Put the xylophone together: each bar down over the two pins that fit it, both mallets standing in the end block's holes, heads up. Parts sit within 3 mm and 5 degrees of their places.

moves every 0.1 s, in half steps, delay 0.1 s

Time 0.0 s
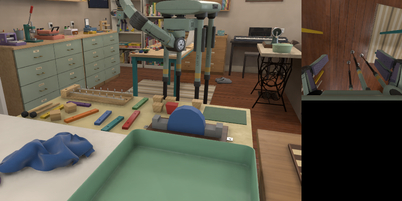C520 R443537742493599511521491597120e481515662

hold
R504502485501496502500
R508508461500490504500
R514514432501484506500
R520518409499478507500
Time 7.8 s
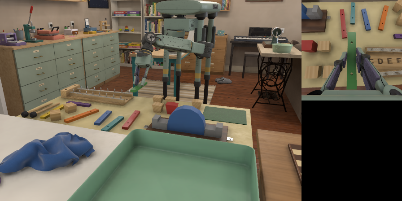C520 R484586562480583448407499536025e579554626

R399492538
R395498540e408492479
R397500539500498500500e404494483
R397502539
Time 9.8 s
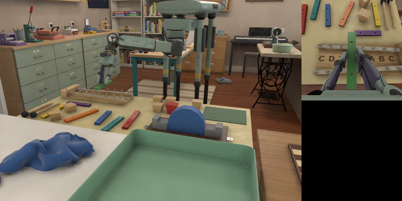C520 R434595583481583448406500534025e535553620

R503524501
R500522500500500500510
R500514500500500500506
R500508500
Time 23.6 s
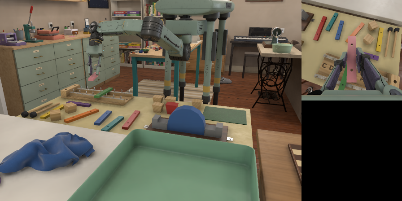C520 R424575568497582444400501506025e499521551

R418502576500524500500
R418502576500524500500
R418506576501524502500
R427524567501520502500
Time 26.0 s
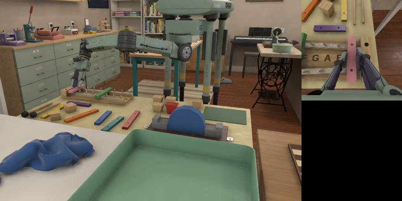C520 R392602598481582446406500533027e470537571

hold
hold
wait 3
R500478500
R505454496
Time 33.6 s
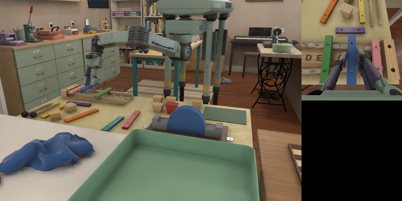C520 R413597591483585450406500533025e485531556

R501526502
R500522500500500500510
R500516500500500500506
R500508500
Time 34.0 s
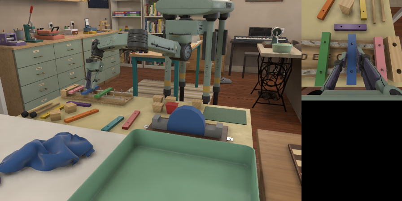C520 R413602591483585450406500533027e484534556

hold
hold
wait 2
R501474497
R503450492
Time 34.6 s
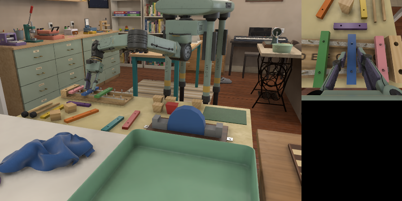C520 R413602591483585450406500533031e484534556

R521444468
R538452438500502500503
R551472415
R556490408
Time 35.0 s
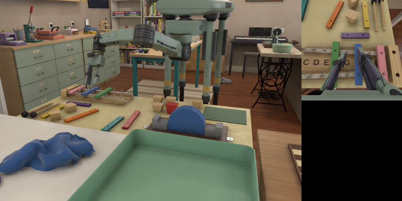C520 R419592582482585450406500534031e492528552

R561500403
R561500403498502501504
R559500404
R561500403
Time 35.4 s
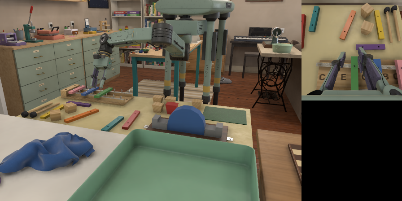C520 R432591562481584450406499535035e513527541

R559500404499502498500
R561500403
R561500403498502501500
R561500403498502501504
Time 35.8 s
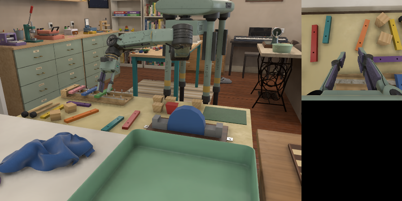C520 R444591541481584450407500536035e535527536

R560498401
R558500402500500500503
R555506404500502500500
R546514410
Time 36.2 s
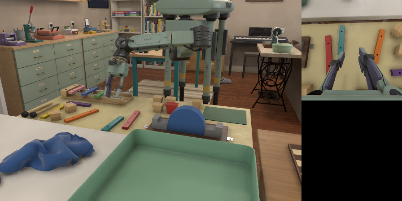C520 R457591521480584450407500537040e556530535

R528532423
R511552433498500501500
R496554453
R492544468
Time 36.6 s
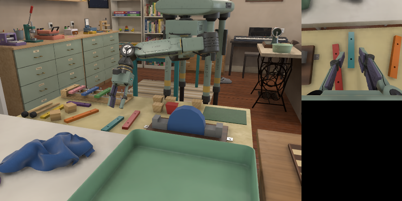C520 R462599505479584450407500538040e565536536

R493524485
hold
hold
hold
hold
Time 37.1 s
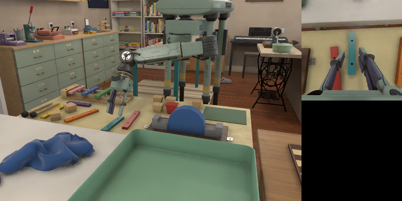C520 R461603502479584450408500538040e564539534

R495514494
R491526486
R490532483
R492528482
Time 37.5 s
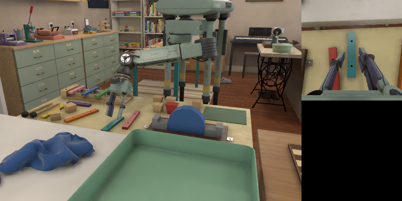C520 R460607500479584450407500538040e562541534

R494522487
R496516491500500500476
R497510495
hold
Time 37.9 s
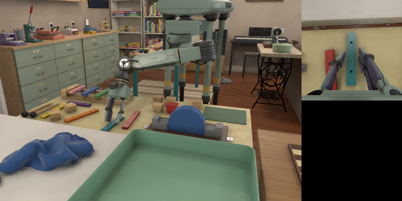C520 R459611498479584450407500538036e561544533

hold
hold
R500476500
R500448500
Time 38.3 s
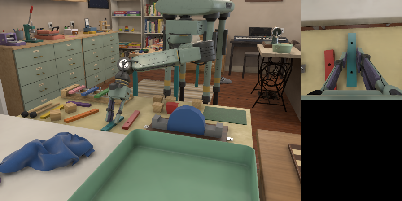C520 R459611498479584450407500538025e560544533

R498420505
R495408513
R483426543499498498500
R469454576
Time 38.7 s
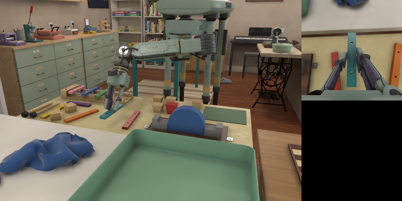C520 R458595500479584449407500538025e561537534

R460482598
R460494603500498500500
R460500603
R460500603502498499500
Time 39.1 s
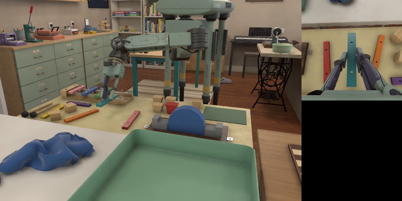C520 R450591520480583449407500536025e552531535

R461500600
R460502603
R460502603500498500500
R460502603
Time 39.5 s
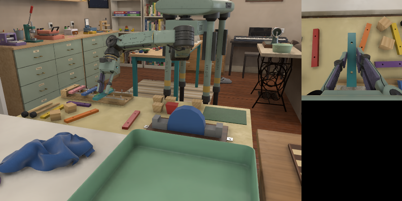C520 R441591541481584449407500536025e537529535

R458500604502498499500
R460500603
R460500603
R461502602500498500500
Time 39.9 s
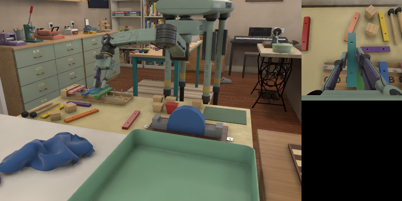C520 R433591563482584449406501534025e517528539

R461508597
R463516592
R474520567
R482518546
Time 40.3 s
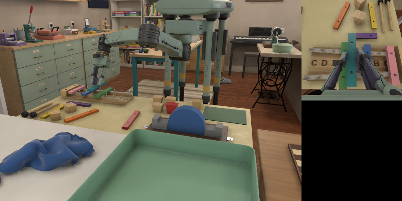C520 R425594583483584448406501533025e498528548

R491512524
hold
hold
hold
